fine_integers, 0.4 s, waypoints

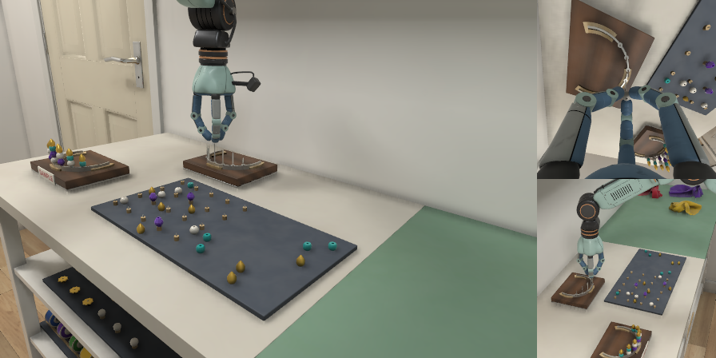R 606 198 100, 0 0 -100, -99 12 0, 9, tips 0 -12 147, 11 6 146, -11 7 146. Base. Camera 57 -415 303, 72 60 -35, 65 -76 4
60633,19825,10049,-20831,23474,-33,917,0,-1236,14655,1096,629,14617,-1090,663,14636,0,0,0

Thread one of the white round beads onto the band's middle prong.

60762,20020,9949,-20787,23397,-46,0,0,-768,14450,476,302,14302,-443,307,14314,-12,19,-1
